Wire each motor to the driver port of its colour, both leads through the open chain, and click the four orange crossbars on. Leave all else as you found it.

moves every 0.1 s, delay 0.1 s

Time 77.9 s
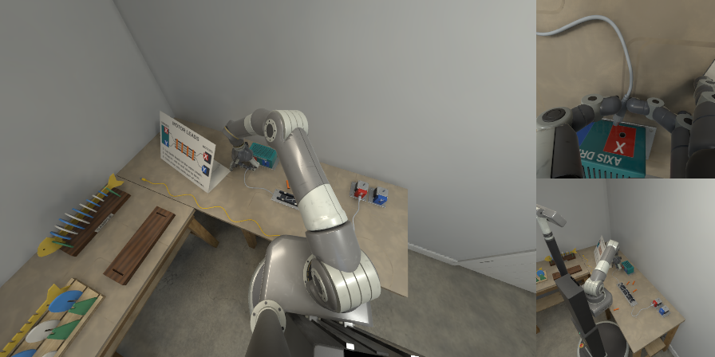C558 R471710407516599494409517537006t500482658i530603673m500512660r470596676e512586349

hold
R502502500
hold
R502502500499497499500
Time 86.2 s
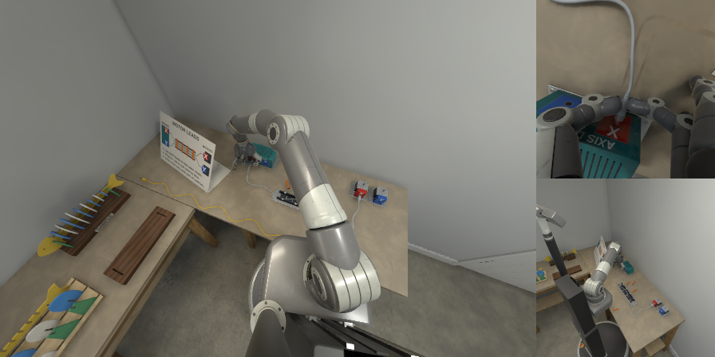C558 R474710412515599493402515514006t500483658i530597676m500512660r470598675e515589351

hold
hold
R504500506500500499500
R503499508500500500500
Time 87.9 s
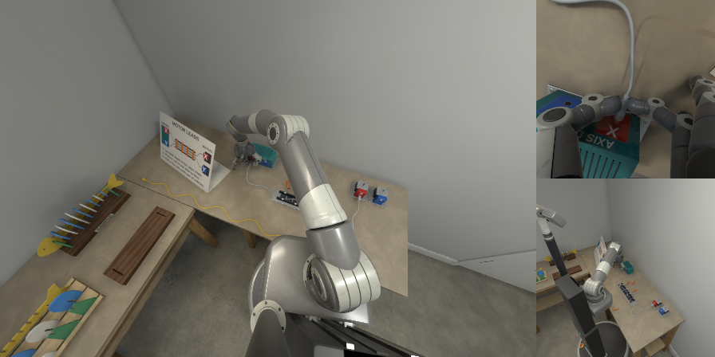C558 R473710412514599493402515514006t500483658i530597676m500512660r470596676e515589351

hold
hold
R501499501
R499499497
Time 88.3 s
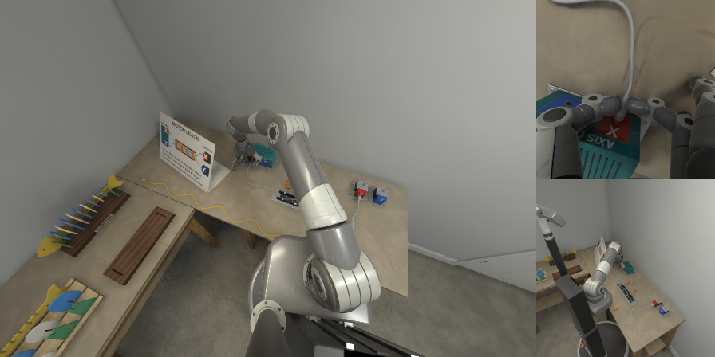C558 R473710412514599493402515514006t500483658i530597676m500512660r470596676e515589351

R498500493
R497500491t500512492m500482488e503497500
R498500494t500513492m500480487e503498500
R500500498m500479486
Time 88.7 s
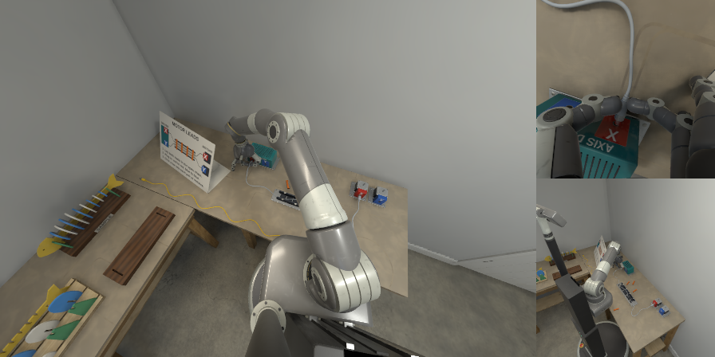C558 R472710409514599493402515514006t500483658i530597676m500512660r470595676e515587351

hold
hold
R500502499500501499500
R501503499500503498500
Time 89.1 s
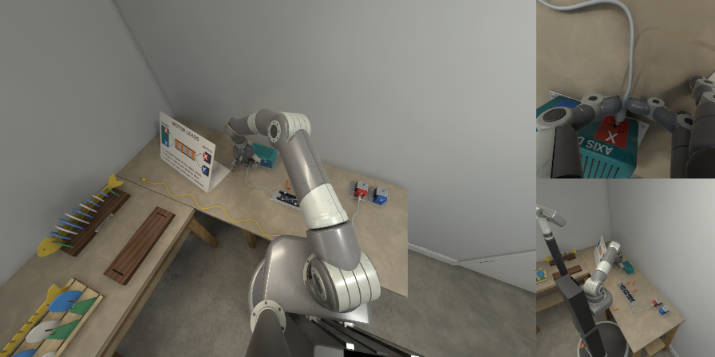C558 R472710409515599493402516515006t500483658i530597676m500512660r470595676e515587350

R501503500
R502504503
R504503505
R504503505
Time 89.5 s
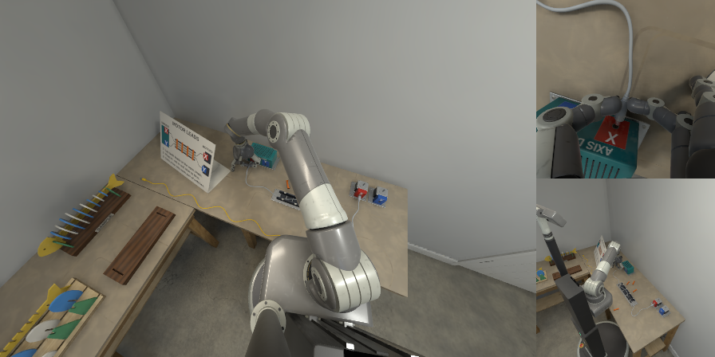C558 R472711409515599494403515516006t500483658i530597676m500512660r470597676e515588351

R503503505
R503503504
R503503503
R502504503
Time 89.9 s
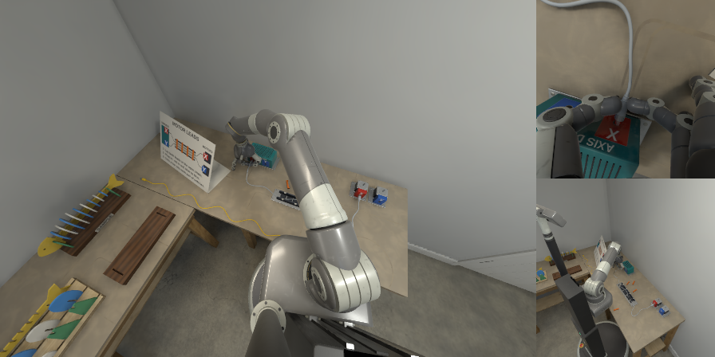C558 R473711411514599494402515516006t500483658i530597676m500512660r470598675e515589351

R502504503
R503504502
R503503503
R503502504
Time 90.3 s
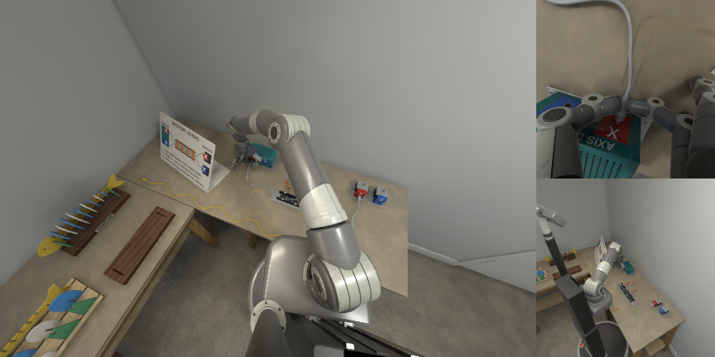C558 R473711412514599494402515516006t500483658i530597676m500512660r470598675e515589351

R504502506
R505502509
R506502511
R507503513
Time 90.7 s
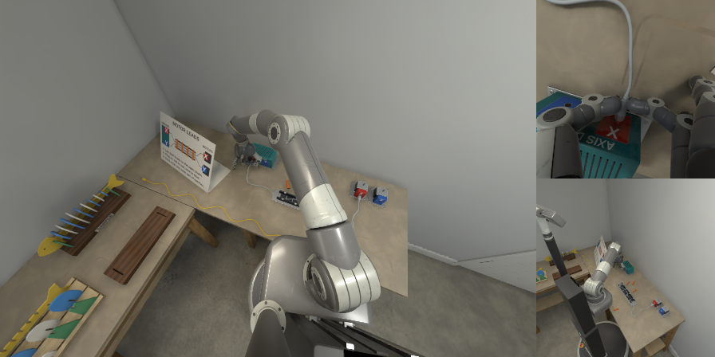C558 R473711413514599493402515516006t500483658i530597676m500512660r470598675e515590352

R507502513
R508502513
R507502511
R506502509
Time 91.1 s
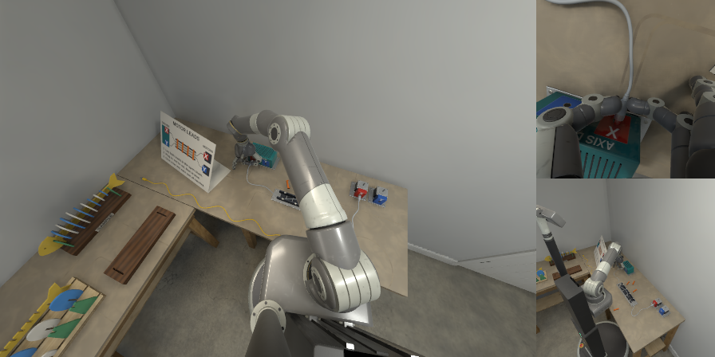C558 R474711413513599493402514516006t500483658i530597676m500512660r470598675e516590352

R505502506
R503502503
R503502503
hold
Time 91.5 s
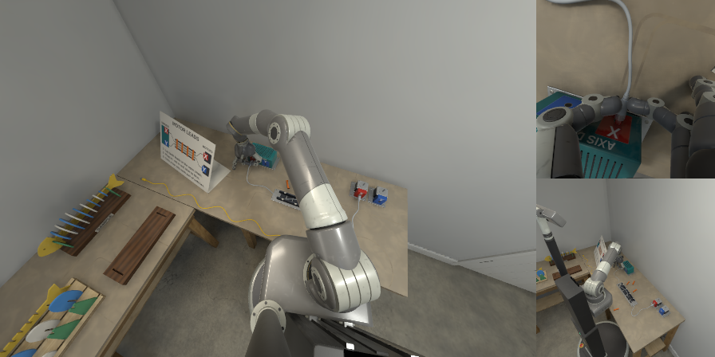C558 R473711412514599494403515516006t500483658i530597676m500512660r470599674e515589351

hold
R503500506500500499500
R503499508500500500500
R504498510
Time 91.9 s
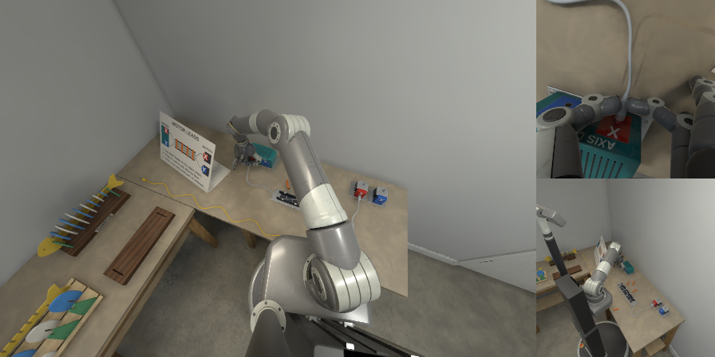C558 R473711412513599493402514516006t500483658i530597676m500512660r470598675e516589352

R505498511
R506499513
R506500513
R506500514
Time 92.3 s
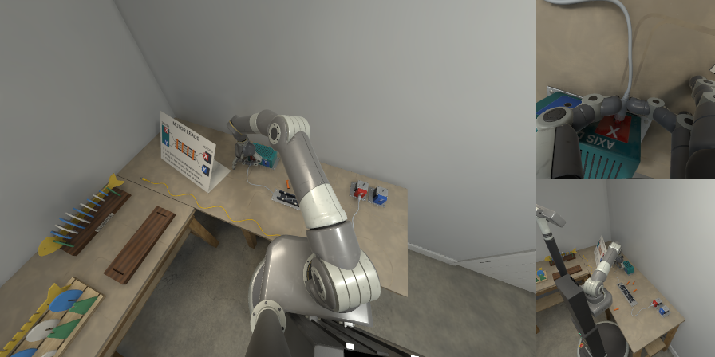C558 R474711413513599493402514517006t500483658i530597676m500512660r470597675e516590352

R506499514
hold
hold
R505499511
R504499508
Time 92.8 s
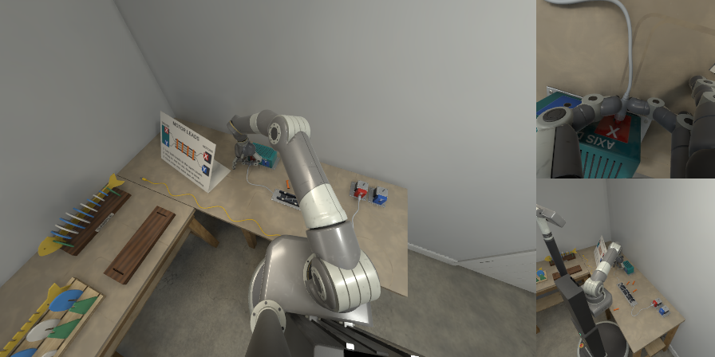C558 R473711413513599493402514517006t500483658i530597676m500512660r470597675e516590352

R503499506
R503499504
R503499504
hold
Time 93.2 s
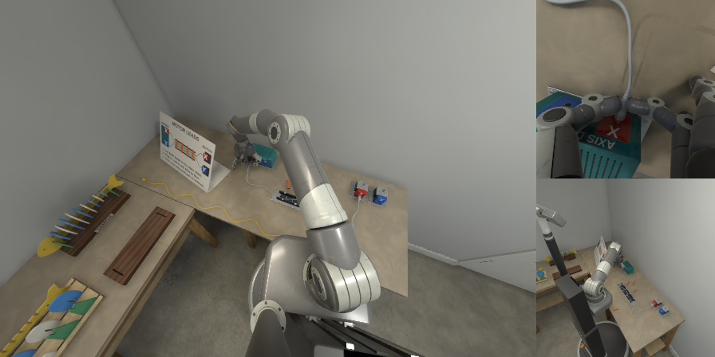C558 R473711412514599494402514517006t500483658i530597676m500512660r470597676e516589351

hold
R501499501
R499499497
R497500493
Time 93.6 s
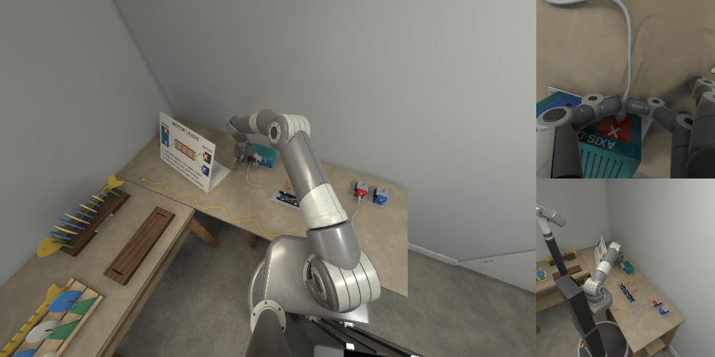C558 R473710412514599494402515517006t500483658i530597676m500512660r470596676e515588351

R497500491
R498500494
hold
hold
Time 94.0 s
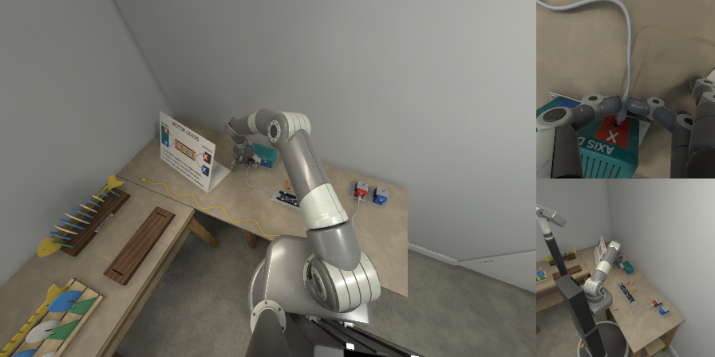C558 R472710409514599494403515517006t500483658i530597676m500512660r470595676e515587350

hold
R501501498500504498500
R502502498500507497500
R502502500
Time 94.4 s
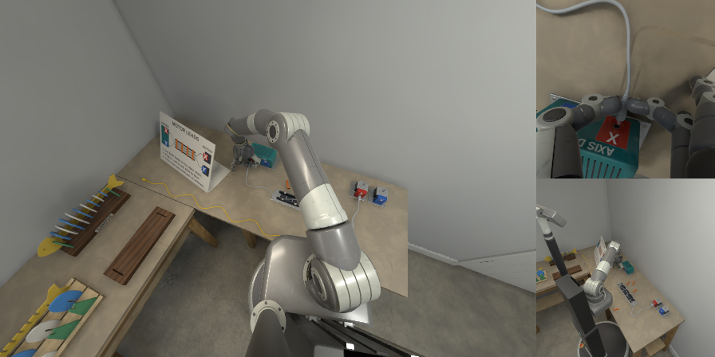C558 R472710409515599494404516522006t500483658i530597676m500512660r470596676e514587350

R503503503
R503503505
R503502505
R503502505
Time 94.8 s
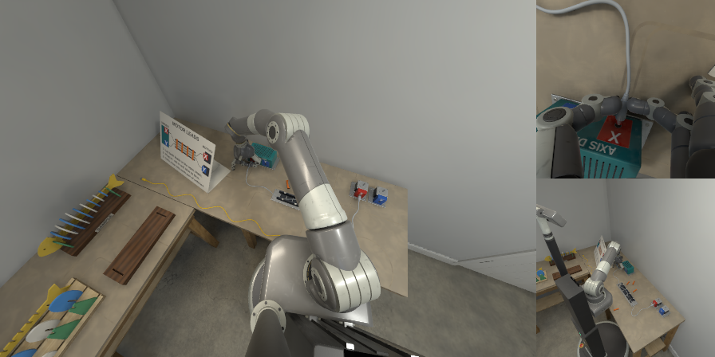C558 R473711410515599494404516522006t500483658i530597676m500512660r470597675e514588350

R503503504
R503503503
R503503503
R503503503
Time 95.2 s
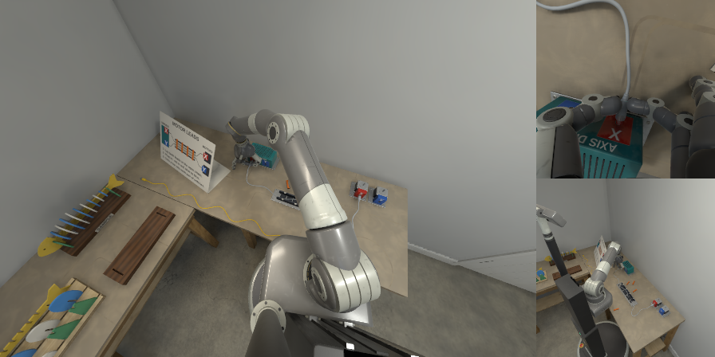C558 R473711411514599494404515522006t500483658i530597676m500512660r470598675e515589351

R503503503
R503503503
R503502504
R504502506
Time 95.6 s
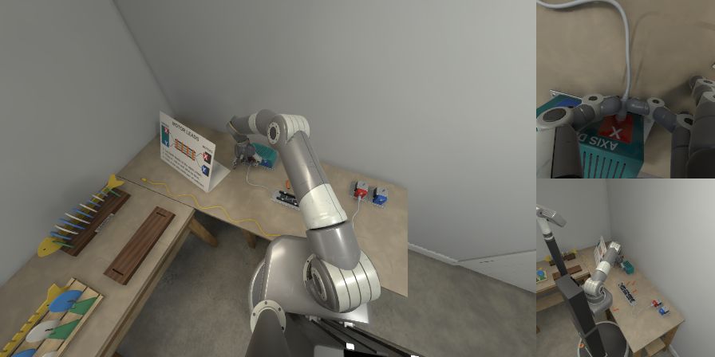C558 R474711412514599494404515522006t500483658i530597676m500512660r470598675e515589351

R505501509
R506502511
R506502512
R507502513
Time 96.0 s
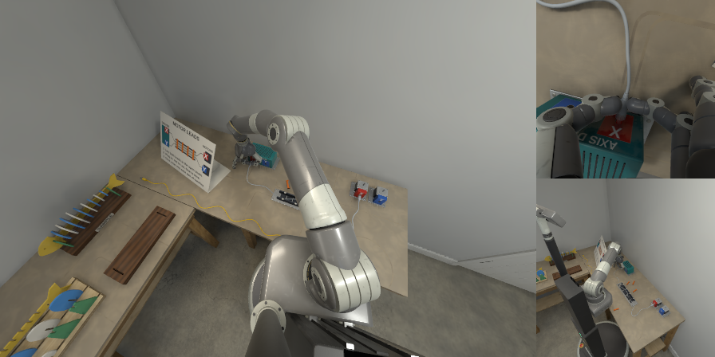C558 R474711413514599493404515522006t500483658i530597676m500512660r470598675e515590352

hold
R506502511500501497500
R505502509
R504502506
R503502503
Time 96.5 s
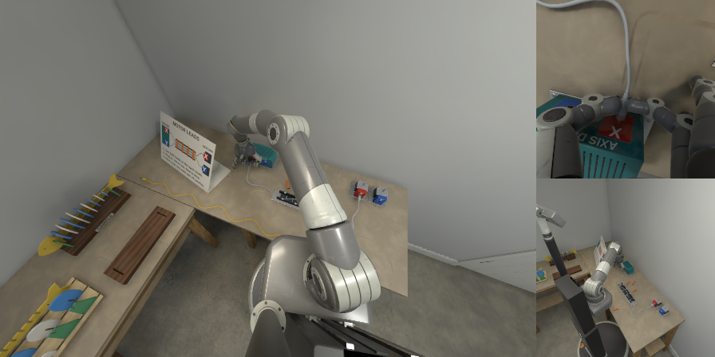C558 R474711413514599494404515522006t500483658i530597676m500512660r470598675e515589352

hold
hold
R502502501
R501502498
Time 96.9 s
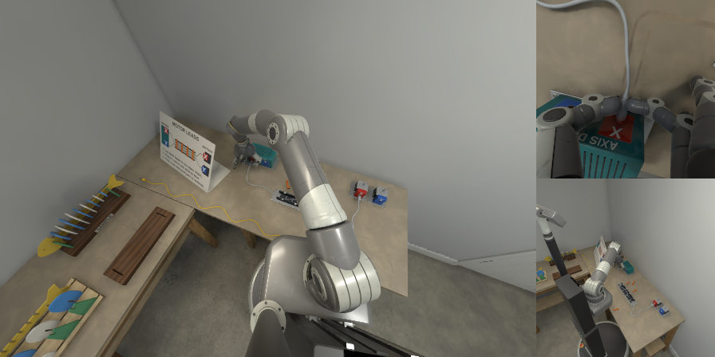C558 R474711412514599494404516522006t500483658i530597676m500512660r470598675e515589351

R499502495
R499502492
R499502493
R499502496
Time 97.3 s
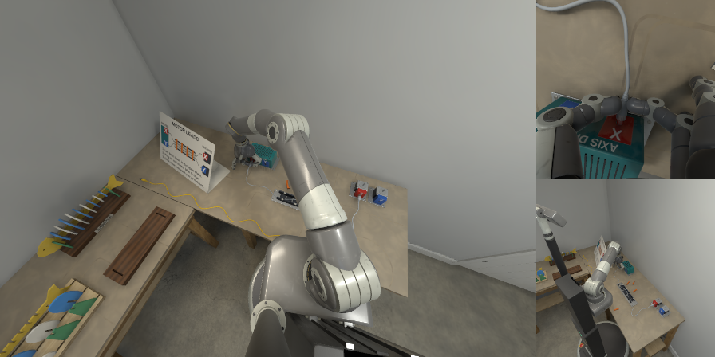C558 R473711410515599494404516523006t500483658i530598676m500512660r470598675e514587350

hold
R500502499
hold
R501502499499502498500
R501502499499504497500
